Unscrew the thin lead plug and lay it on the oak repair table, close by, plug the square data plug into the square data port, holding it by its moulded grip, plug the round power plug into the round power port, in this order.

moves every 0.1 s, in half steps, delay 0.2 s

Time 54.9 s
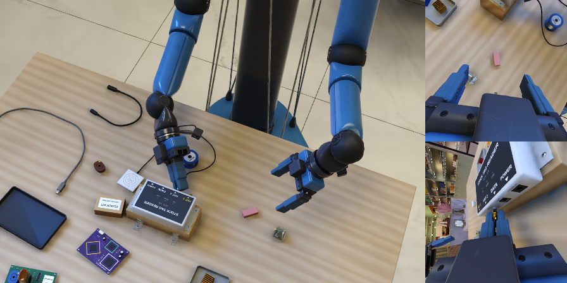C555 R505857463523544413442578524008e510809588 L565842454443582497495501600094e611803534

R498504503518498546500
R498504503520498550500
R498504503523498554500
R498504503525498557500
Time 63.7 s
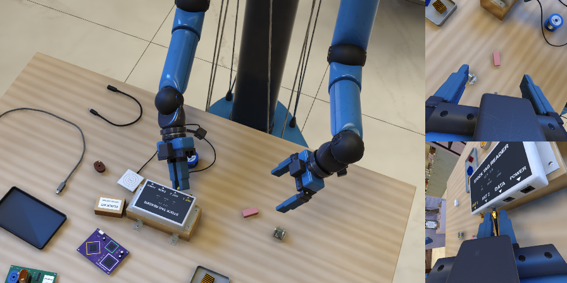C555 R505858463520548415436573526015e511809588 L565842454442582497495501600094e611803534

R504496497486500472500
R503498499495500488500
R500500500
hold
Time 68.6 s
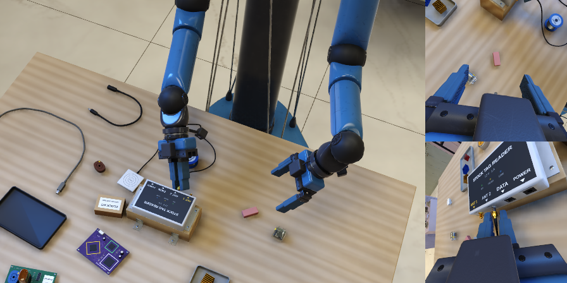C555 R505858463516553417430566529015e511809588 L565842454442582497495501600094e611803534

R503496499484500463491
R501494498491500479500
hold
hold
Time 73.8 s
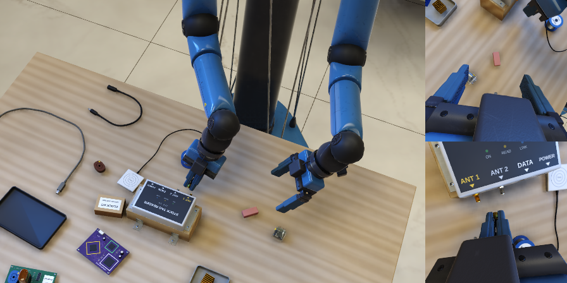C555 R511863469471594482415483549008e515804558 L565842454442582497495501600094e611803534

R511520501505512471500
R508530502507508474500
R505528503506504485500
R502520501503502495500
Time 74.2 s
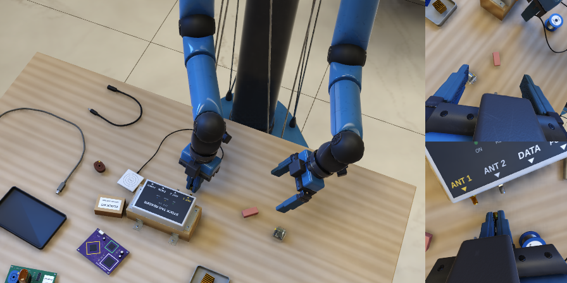C555 R513867470490599487418499557008e513803556 L565842454442582497495501600094e611803534

R502510501
hold
R499500502
R499500502
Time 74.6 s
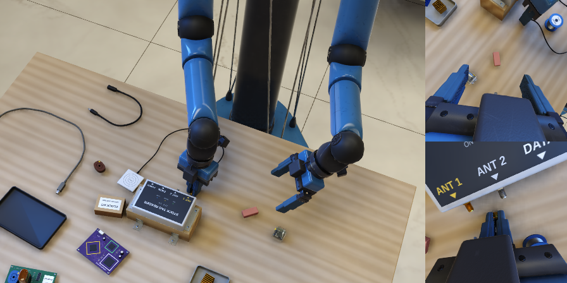C555 R513870470492599489418500557008e513803556 L565842454442582497495501600094e611803534

hold
hold
hold
R500500500500500500512
hold
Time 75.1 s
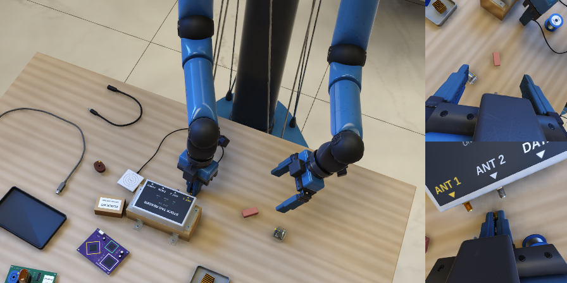C555 R513870470492599489418500557008e513803556 L565842454443582497495501600094e611803534

hold
hold
hold
hold
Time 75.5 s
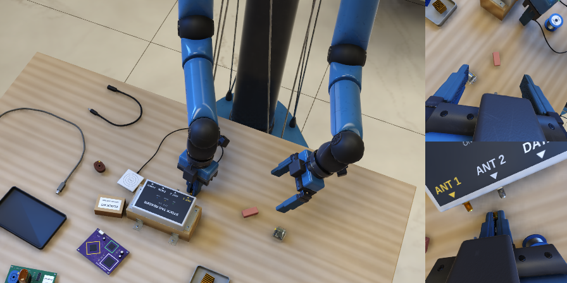C555 R513870470492599489418500557008e513803556 L565842454442582497495501600094e611803534

hold
hold
R501490503
R503460506
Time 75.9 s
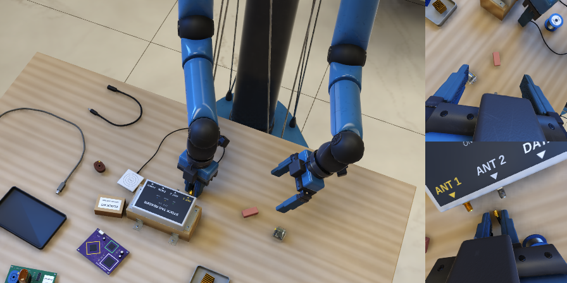C555 R513870470492599489418500557020e513803556 L565842454442582497495501600094e611803534

R504432514
R495424525498498499503
R477430529497498498504
R445452520494496499500
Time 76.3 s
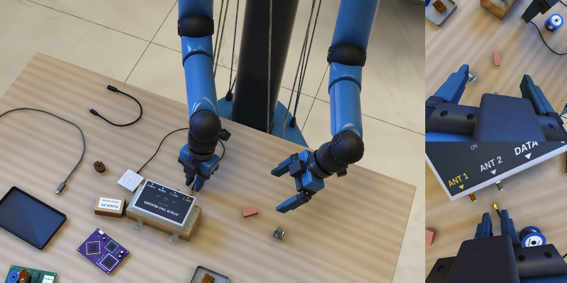C555 R514860472492599488418500557020e512804560 L565842453442582497495501600094e611803534

R417474509491494500505
R400486504488492500500
R393490503487492502500
R393492503486494504500
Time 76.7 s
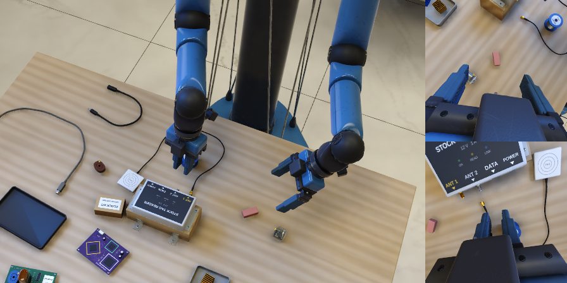C555 R500851476494598482416505554025e508806566 L565842454442582497495501600094e611803534

R393494503486494504503
R392496502487494507500
R392500502486496508500
R392502502485496510500
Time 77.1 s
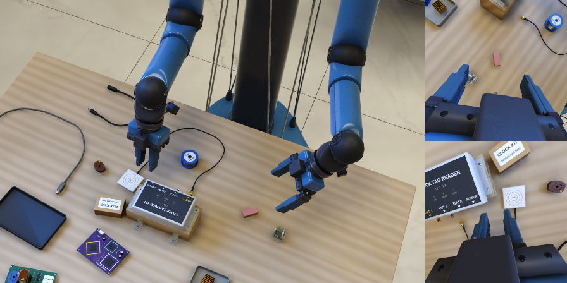C555 R476849476493596472413508548028e504806568 L565842454442582497495501600094e611803534

R391504503486496513503
R391506503488498514500
R393510503490498515500
R399514501490498515500
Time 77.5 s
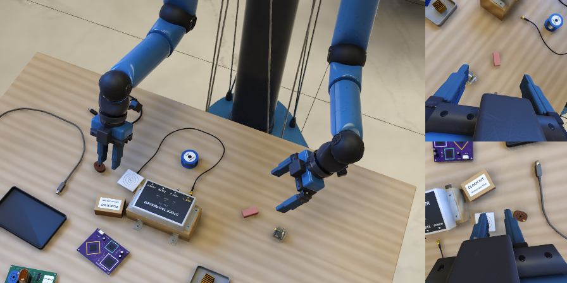C555 R452850477487591462411506545031e498806568 L565842454442582497495501600094e611803534

R410518501491500511500
R433522502496500507500
R458522502498500503500
R481512501
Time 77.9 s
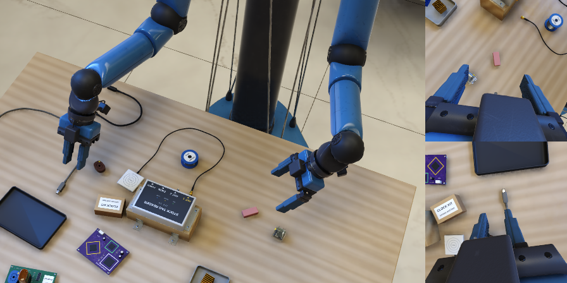C555 R431854478480587455410501543031e492804566 L565842454442582497495501600094e611803534

hold
hold
hold
hold
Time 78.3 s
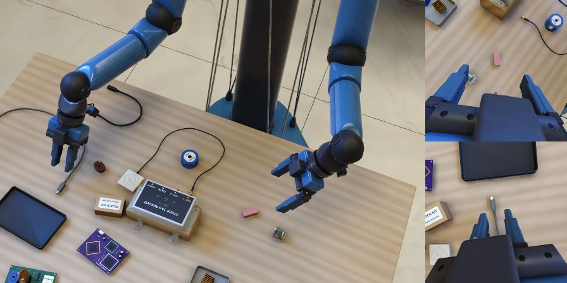C555 R427856478479587455410501543031e491804565 L565842454443582497495501600094e611803534

hold
R501500498
hold
hold
R499526486500500500496
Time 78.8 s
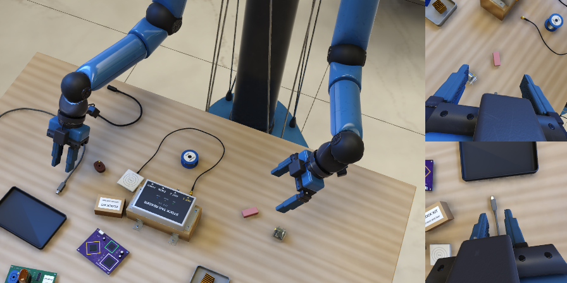C555 R427856478479587455410501543031e491804565 L565842454443582497495501600094e611803534

R498552474499498502500
R497552476
R496540482
R493526487
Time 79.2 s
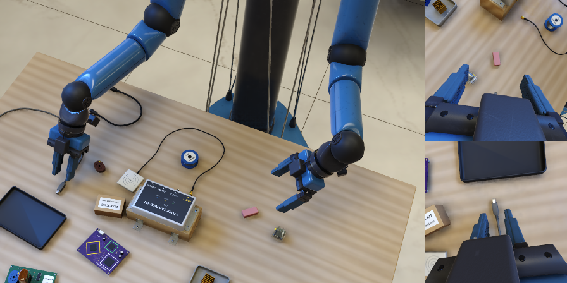C555 R427865474479586455410500543027e489802562 L565842454443582497495501600094e611803534

R497516494
R499506497
hold
hold
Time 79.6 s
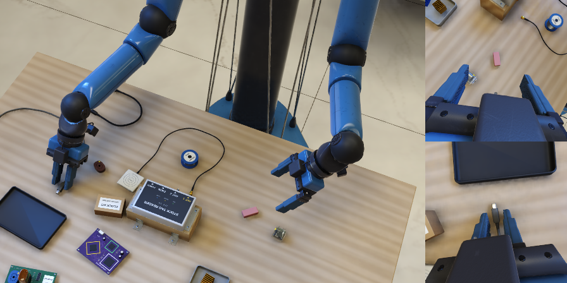C555 R426869472479586454410500543027e487801559 L565842454443582497495501600094e611803534

R500500500502500501473
hold
R500498500
hold
hold
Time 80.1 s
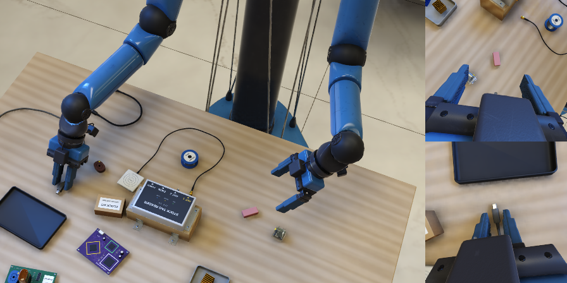C555 R426869471478587455410499543012e487801559 L565842454443582497495501600094e611803534

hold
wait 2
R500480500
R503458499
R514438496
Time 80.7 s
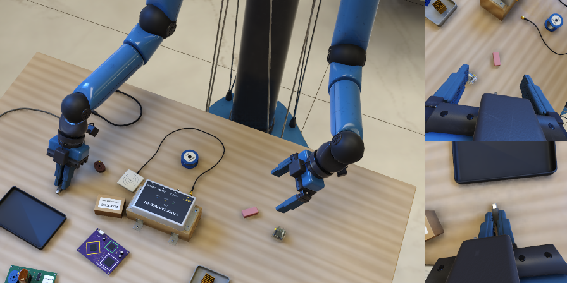C555 R426868472478587455410499543011e488801559 L565842454443582497495501600094e611803534

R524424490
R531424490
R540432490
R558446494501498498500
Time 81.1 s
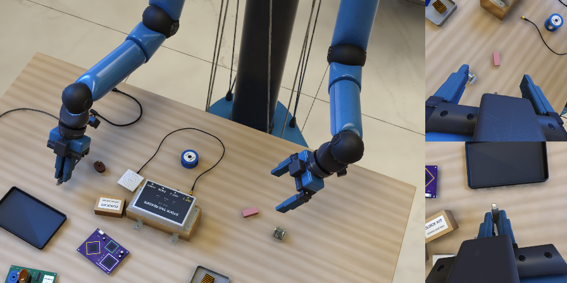C555 R429854470478586455410499543012e491802561 L565842454443582497495501600094e611803534

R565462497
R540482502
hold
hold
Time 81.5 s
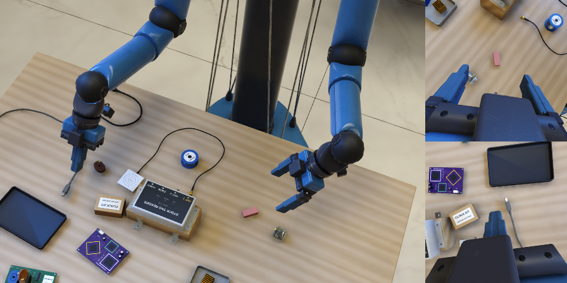C555 R441843469479587455409500542000e495804563 L565842454442582497495501600094e611803534

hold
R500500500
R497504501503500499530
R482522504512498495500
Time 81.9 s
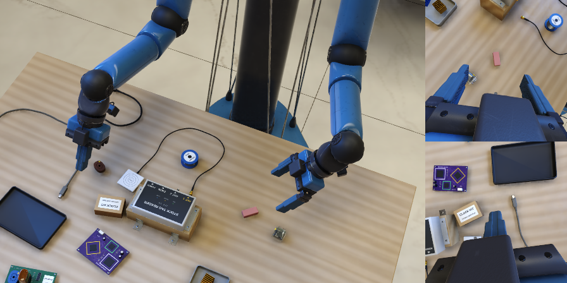C555 R441843469479587455409500542000e495804563 L565842454443582497495501600094e611803534

R466540504524496490500
R460548505527496488500
R459548504527496488500
R463548505526496489500
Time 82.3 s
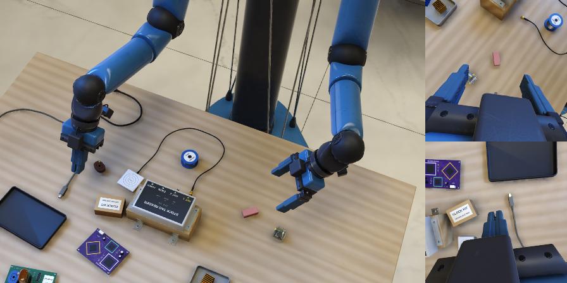C555 R437849470484593466408499540016e488800555 L565842454442582497495501600094e611803534

R468544505521498491500
R481542501513498493500
R490542497
R496538495502500501500
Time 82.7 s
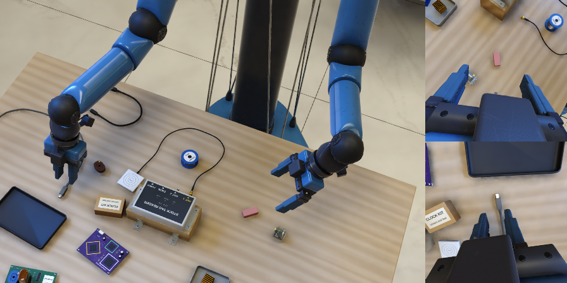C555 R429860471493598482407500538030e479792545 L565842453443582497495501600094e611803534

R497532496
R498522495500500500500
R499516497
hold
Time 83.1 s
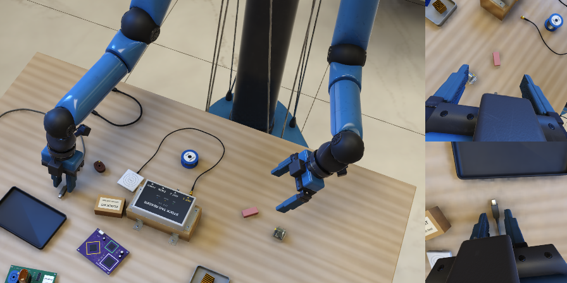C555 R428869470494598484407500538030e477788541 L565842454443582497495501600094e611803534

R502502501
hold
R500500500500500500470
hold
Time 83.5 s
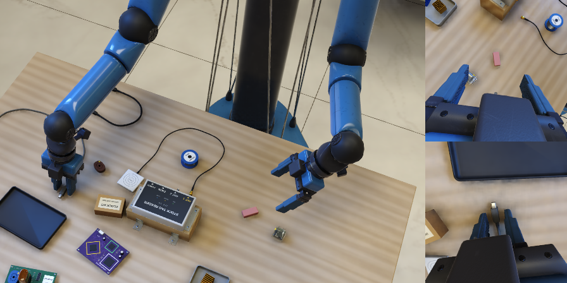C555 R428870469494598484407500537030e476788541 L565842454443582497495501600094e611803534

hold
hold
hold
hold
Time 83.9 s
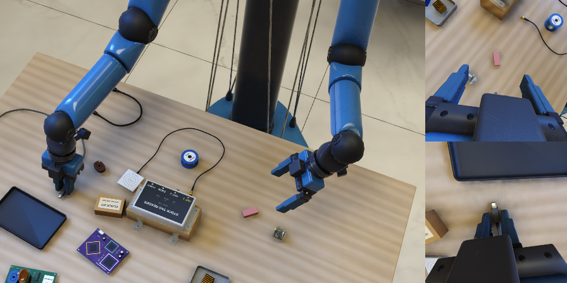C555 R428870469494598484407500537011e476788540 L565842454443582497495501600094e611803534

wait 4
R499498502
hold
hold
R500496500
R502480501
R505462503
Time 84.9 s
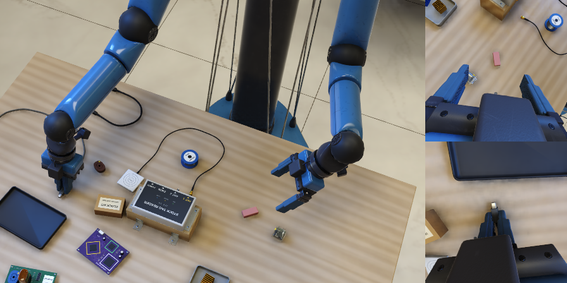C555 R428870470494598484407500537011e476788541 L565842454443582497495501600094e611803534

R516442504
R527428506
R535426508
R542432507
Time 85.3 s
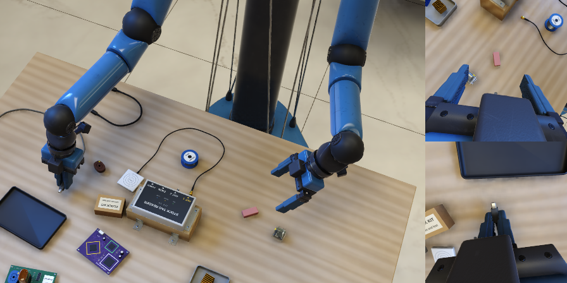C555 R430860470493598484407500538011e481793545 L565842453443582497495501600094e611803534

R558442507
R575454505
R590470507
R600482505
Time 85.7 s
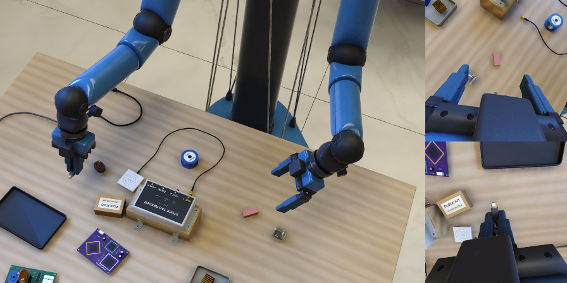C555 R441846472493598484407500538011e488797550 L565842454443582497495501600094e611803534

R605490505
R605492508503500499500
R605500513
R601508515
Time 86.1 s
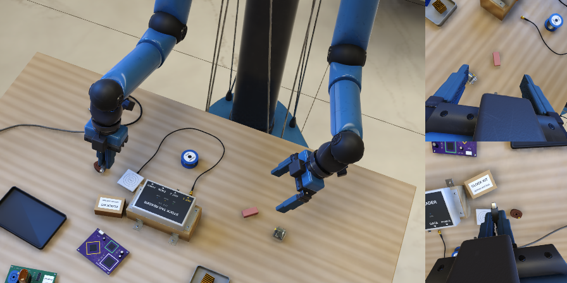C555 R463842473493598484407500538011e498802555 L565842454443582497495501600094e611803534

R599516519499502497500
R599518520
R590522515
R575526509500500500500
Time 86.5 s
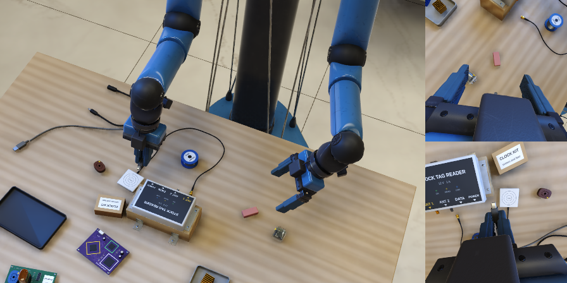C555 R486844476493599485408500539011e506805563 L565842453443582497495501600094e611803534

R545530497
R517532486
R500534479
R492534477
